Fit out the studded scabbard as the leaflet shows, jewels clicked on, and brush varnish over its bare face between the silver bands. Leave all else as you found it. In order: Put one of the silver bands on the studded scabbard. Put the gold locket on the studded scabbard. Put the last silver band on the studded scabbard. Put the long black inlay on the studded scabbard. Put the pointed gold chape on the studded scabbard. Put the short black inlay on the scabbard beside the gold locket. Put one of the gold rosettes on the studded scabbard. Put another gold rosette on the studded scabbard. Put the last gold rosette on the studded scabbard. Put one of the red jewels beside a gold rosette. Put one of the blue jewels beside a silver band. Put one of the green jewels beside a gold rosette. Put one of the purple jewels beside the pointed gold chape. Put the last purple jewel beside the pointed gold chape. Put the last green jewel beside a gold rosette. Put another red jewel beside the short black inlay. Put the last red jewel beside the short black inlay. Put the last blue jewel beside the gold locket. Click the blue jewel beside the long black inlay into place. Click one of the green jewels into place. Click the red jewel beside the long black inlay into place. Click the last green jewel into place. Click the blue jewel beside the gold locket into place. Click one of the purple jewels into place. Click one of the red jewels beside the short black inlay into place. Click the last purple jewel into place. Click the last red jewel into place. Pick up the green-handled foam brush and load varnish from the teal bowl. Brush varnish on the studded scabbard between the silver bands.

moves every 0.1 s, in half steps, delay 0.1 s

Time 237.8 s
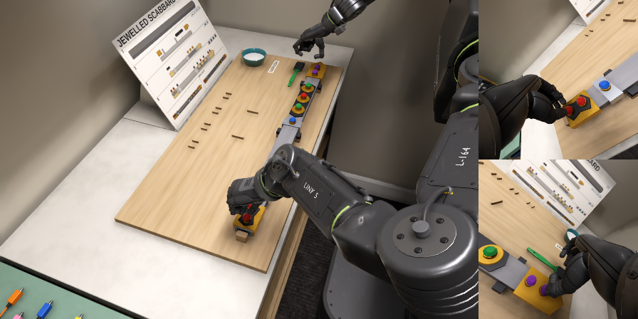C545 R547661522497600492406500535021t514517591i514563592m505536563r492534556l482533550e635585539 L499662373500600500594500465004t513469604i520452605m505452605r492466555l482467549e548588300

R451514502487502505500t500500499i500497500
R460526501491500505500t500501500
R470536501493500505500i500498500
R482540498t501509498i502490496m499500498r500500499l500500499
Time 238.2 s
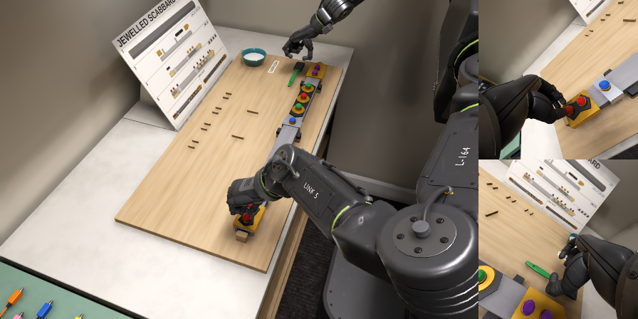C545 R538664522494598484407500536018t513518590i514560592m506536562r492534555l483533550e626586540 L499662373500600500594500465004t513469604i520452605m505452605r492466555l482467549e548588300

R491538499t500501500i500499500m499500500r500500501l499500500
R497530499
R500520500t500497501i499505502r500500501l500500501
R502510499
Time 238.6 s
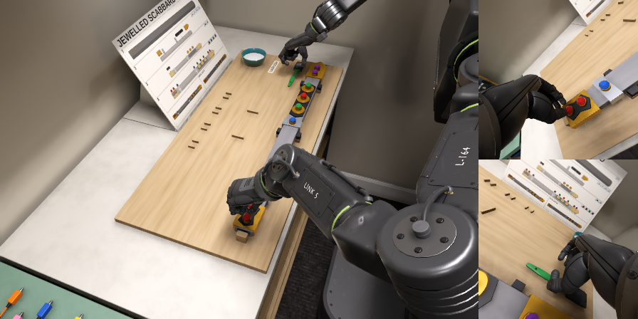C545 R536670522493598482407500536013t514521590i514557591m505536562r492534556l482533550e623588540 L499662373500600500594500465004t513469604i520452605m505452605r492466555l482467549e548588300

Ri500501500
hold
R502500499
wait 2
R502506499
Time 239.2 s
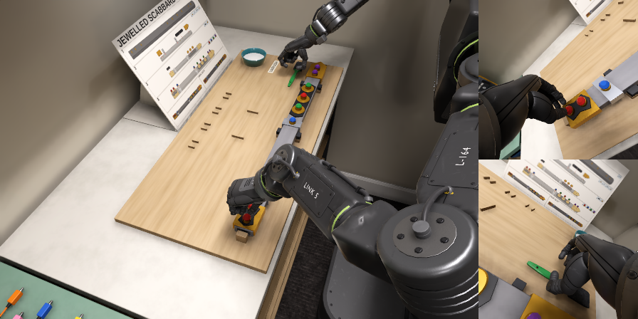C545 R536671522493598482407500536016t514520590i514559592m505536562r492534556l482533550e622589540 L499662373500600500594500465004t513469604i520452605m505452605r492466555l482467550e548588300

R502514499
R503528501
R501540502497502499500
R502542499
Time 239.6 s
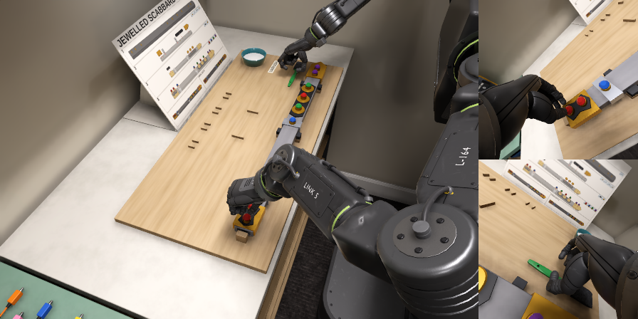C545 R536674522493598482407500536016t514520590i514559592m505536562r492534556l482533550e622590539 L499662373500600500594500465004t513469604i520452605m505452605r492466555l482467549e548588300

R501538497
R502528499
R502520499t500503500i500497500
R502512499t501505500i501495500
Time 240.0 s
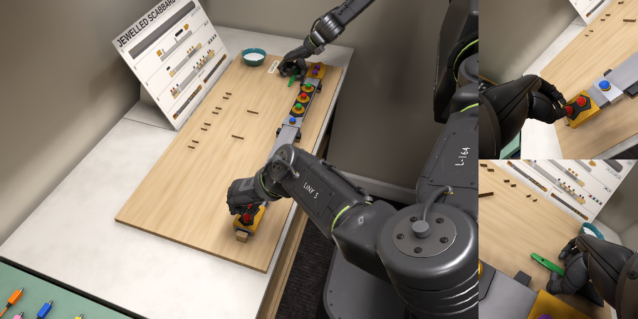C545 R536680522493598481407501537016t514520590i514559592m505536562r492534556l482533550e619593539 L499662373500600500594500465004t513469604i520452605m505452605r492466555l482467549e548588300

R502508499i501495500
Ri500495500
Ri500495500
R502502499t500501500i501495500
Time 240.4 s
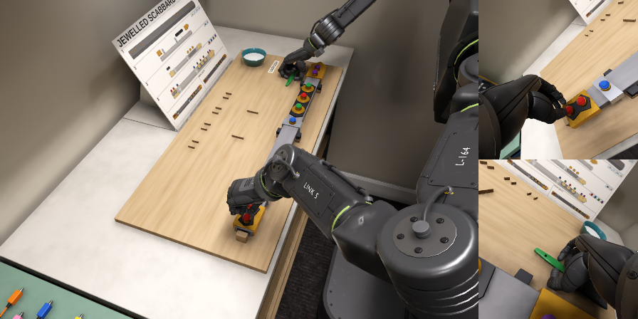C545 R536682522493598481407500537008t515525590i515554592m505536562r492534556l482533550e619594539 L499662373500600500594500465004t513469604i520452605m505452605r492466555l482467549e548588300

Rt500502500i501495500
Rt500503500i501495500
Ri500495500
Rt500502499i500497498r500500499l500500499
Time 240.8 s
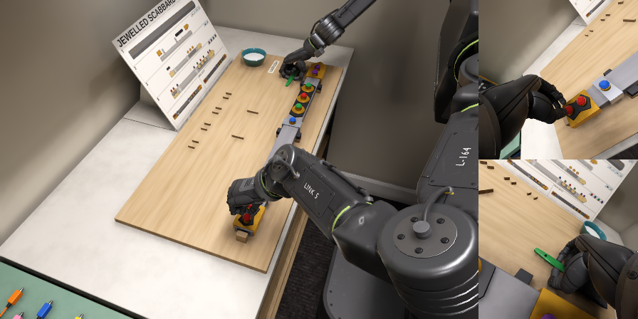C545 R536682522493598481407500537004t515526591i516549592m505536562r492534556l482533550e619594539 L499662373500600500594500465004t513469604i520452605m505452605r492466555l482467549e548588300

Rt500506497i501494496m500500498r500500497l501500498
Rt501510495i502491494m500500497
Rt501509496l501500498
R500492500t501510496i501491496m500500497r500500498l501500498
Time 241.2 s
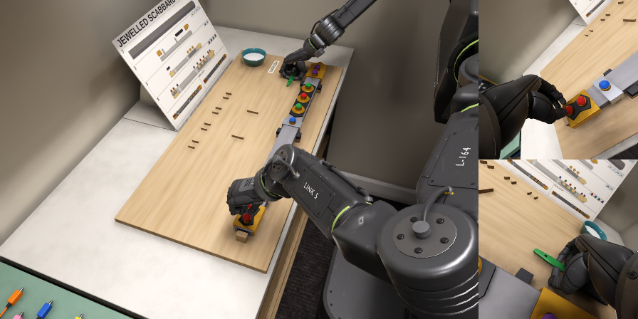C545 R536682522493598481407501537003t515527589i516548591m505536560r492534553l483533548e619594538 L499662373500600500594500465004t513469604i520452605m505452605r492466555l482467549e548588300

R502478499t500506498i500494498r500500498
R502452499t500504499i500497499m500500497r500500498l500500498
R502422499i501496498r500500498l500500498e520456507
R491400504497504503500m500500497r500500498l500500498
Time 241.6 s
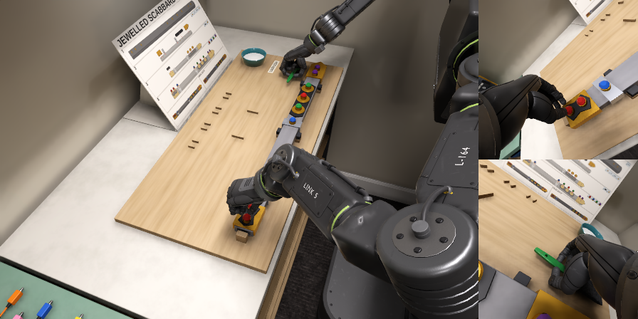C545 R536678522493598481407500537003t514527590i515548592m505536557r492534551l483533546e620593539 L499662373501600500594500465004t513469604i520452605m505452605r492466555l482467549e548588300

R475394512491512505500t501505498i501494497r500500498
R450408526482524509500t501506498r500501498l500501499
R425432538473536513500t501507497i501493496m500501498l500501499
R407454547469544519500t501506498i501494497r500501498
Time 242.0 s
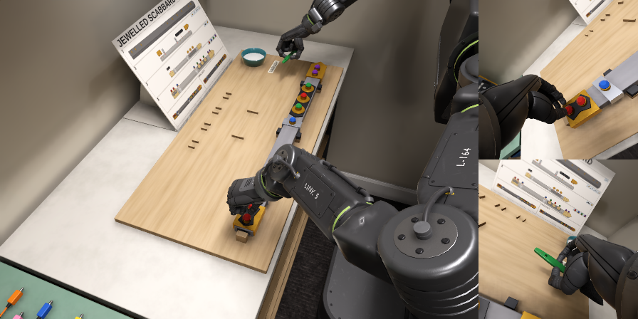C545 R530661524488596476410500544003t515527590i515548592m505536554r492534549l482533544e623586540 L499661373500600500594500465004t513469604i520452605m505452605r492466555l482467549e548588300

R400466551466548524500t501507497i502493496l500501499
R400470551468548527500t501508497i502492496r499501499e441514491
R400470551468548529500t501509496i502491495 Le496496501
R402470551471548530500l500501499
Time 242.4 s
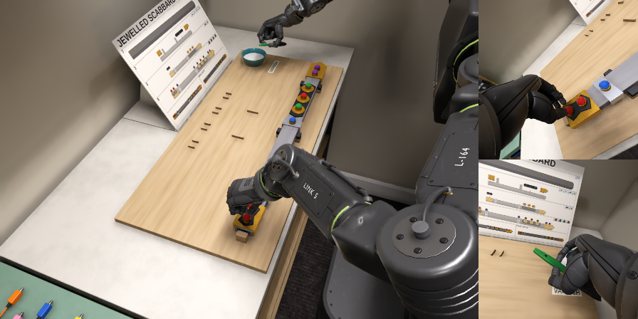C545 R511655533466586463428500569003t514527590i517548591m505537553r491535547l482534543e612587538 L499662373500600500594500465004t513469604i520452605m505452605r492466555l482467549e548588300

R401470549474550533500t501510496i500490495r500501499
R406480545478546532500t502510496
R419496540482542531500
R441512529488532524500
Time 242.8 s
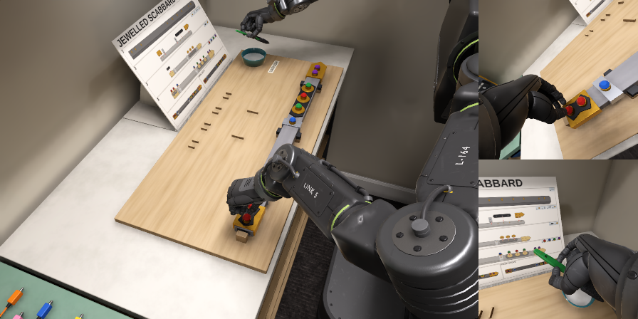C545 R494651541442573464447501585003t514527590i515548592m505537553r491536547l482535542e603593535 L499662373500600500594500465004t513469604i520452605m505452605r492466555l482467549e548587300

R466524517493520516500
R486524508
R497516503
Rt502508497i502491495
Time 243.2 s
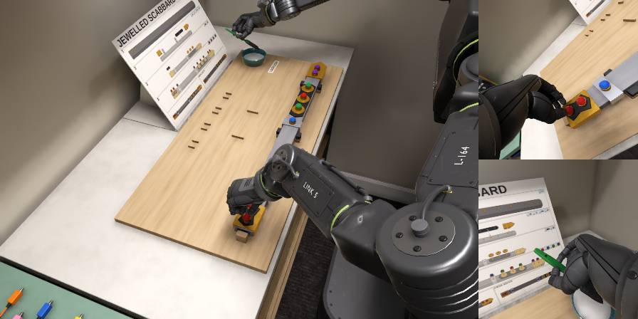C545 R489654543435568467455501589003t515527590i515548592m505537553r491536547l482535542e599600533 L499662373500600500594500465004t513469604i520452605m505452605r492466555l482467549e548587300

Rt501505499i501494497m500501500
Rt501504499i501495497
Rl500500501
R502500499500502500500t501505498r500500501
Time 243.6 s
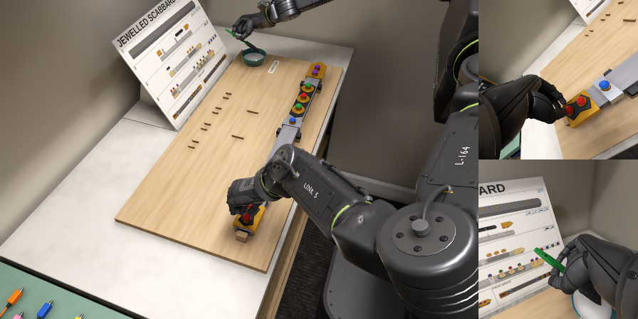C545 R489654544435568467455500589004t515526591i516548592m505538553r491536547l482535542e599600532 L499662373500600500594500465004t513469604i520452605m505452605r492466555l482467549e548587300

R501504497504506500500
R501510497508510499500
R501522497516518498500
R500530500523524498500
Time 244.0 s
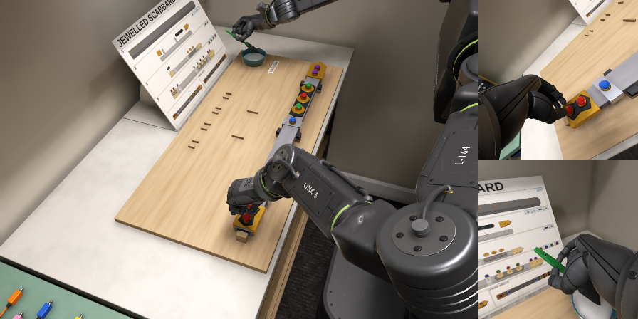C545 R489655544434569471458498591004t515526591i516548592m505538553r492536548l481535543e599601532 L499662373500600500594500465004t513469604i520452605m505452605r492466555l482467549e548587300

R502540499521522498500t501506498
R502542499t501507497i501494497
R502538499t501508497i501493496r500500499
R502526499t500505498i500495497
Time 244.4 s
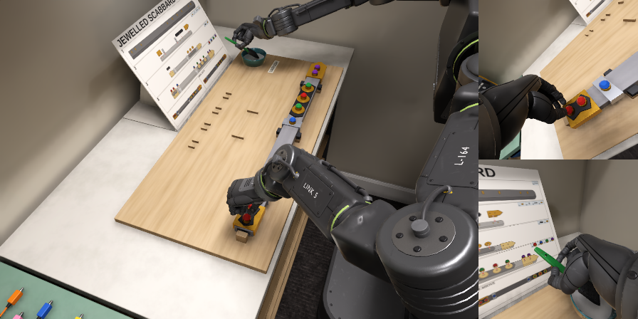C545 R489662544432572485468489594004t515527590i516548592m505538553r492536548l481535543e597607529 L499662373500600500594500465004t513469604i520452605m505452605r492466555l482467549e548587300

R502514499
Ri501495498
hold
hold
